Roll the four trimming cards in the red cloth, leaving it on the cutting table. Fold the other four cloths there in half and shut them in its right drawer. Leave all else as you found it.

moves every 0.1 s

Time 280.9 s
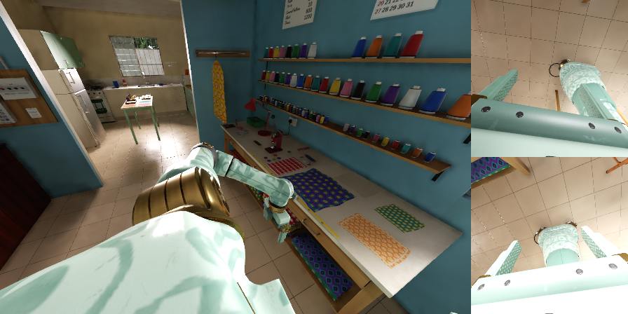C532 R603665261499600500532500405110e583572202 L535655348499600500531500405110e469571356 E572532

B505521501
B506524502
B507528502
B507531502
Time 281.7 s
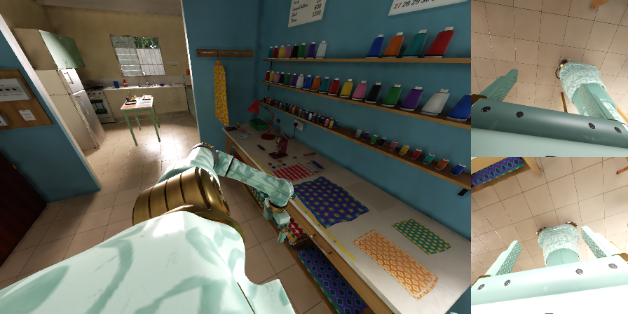C532 R603665260499600500532500405110e582572202 L535655348499600500531500405110e469571356 E572532

B511546503
B511548503
B512551503
B512552503
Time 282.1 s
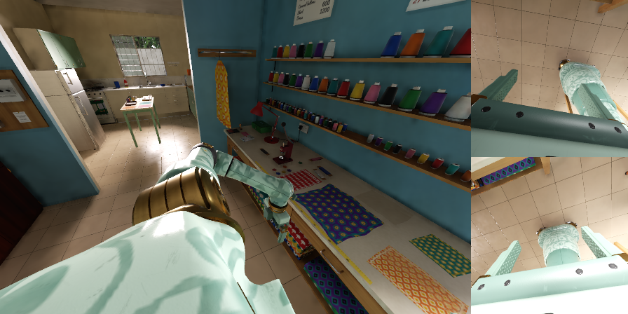C532 R603665260499600500532500405110e582572205 L534655348499600500531500405110e468571359 E572532

B512553503
B512555504
B513556504
B513557504
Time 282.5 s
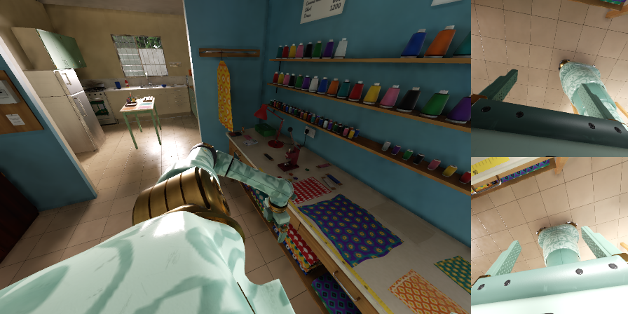C532 R603664260499600500532500405110e583572202 L535655348499600500531500405110e469571356 E572532

B514558503
B514558503
B514559504
B513558504
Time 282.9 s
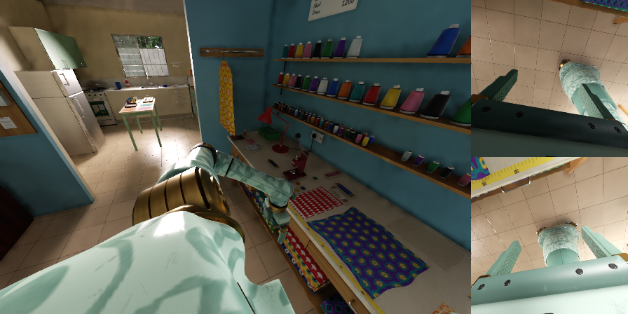C532 R603665260499600500532500405110e582572202 L534655348499600500531500405110e469571356 E572532

B513558504
B513559503
B513558503
B513557504
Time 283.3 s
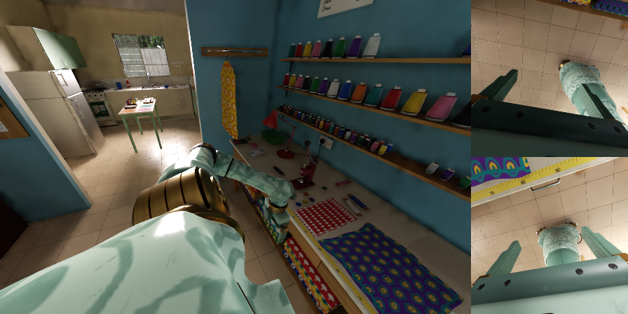C532 R603664260499600500532500405110e583572202 L535655348499600500531500405110e469571356 E572532

B513555504
B512553503
B512551503
B511549503
